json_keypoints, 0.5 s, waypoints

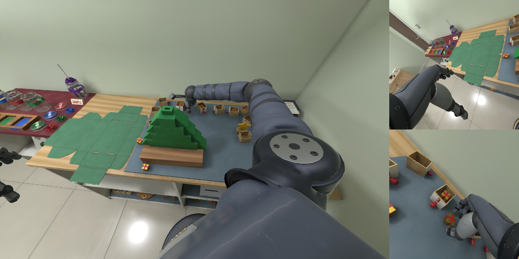R 629 -466 40, 0 0 -100, 81 -59 0, 25, tips 15 19 124, 15 74 126, 6 44 74, -10 40 66, -21 39 60. L 460 180 332, 0 0 -100, -100 0 0, 96, tips 15 12 123, 21 -106 124, 4 -106 125, -13 -107 122, -28 -104 102. Base. Head -42 50. Camera 108 -52 618, 48 -43 -77, -67 -74 0
{"right": {"points": [630.0, -466.2, 160.4, 611.4, -453.0, 40.4, 647.6, -479.2, 40.3], "thumb": [14.8, 19.4, 124.2], "index": [14.7, 74.2, 125.7], "middle": [6.4, 44.0, 74.1], "ring": [-10.3, 40.2, 66.0], "little": [-21.4, 39.3, 59.6]}, "left": {"points": [460.0, 179.8, 451.9, 401.9, 179.7, 332.0, 517.9, 179.8, 331.8], "thumb": [15.1, 12.0, 123.1], "index": [21.1, -105.7, 124.2], "middle": [4.0, -106.2, 125.3], "ring": [-12.5, -106.9, 121.5], "little": [-28.1, -104.4, 102.2]}, "base": [0.0, 0.0, 0.000], "head": [-0.730, 0.871]}

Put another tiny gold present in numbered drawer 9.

{"right": {"points": [630.3, -466.2, 158.4, 619.2, -458.3, 38.5, 640.7, -473.9, 38.4], "thumb": [14.8, 32.1, 124.3], "index": [15.2, 62.7, 125.7], "middle": [6.3, 44.0, 74.1], "ring": [-10.3, 40.2, 66.1], "little": [-21.1, 39.3, 59.7]}, "left": {"points": [459.8, 179.9, 451.9, 401.7, 179.8, 332.0, 517.7, 179.9, 331.9]}}
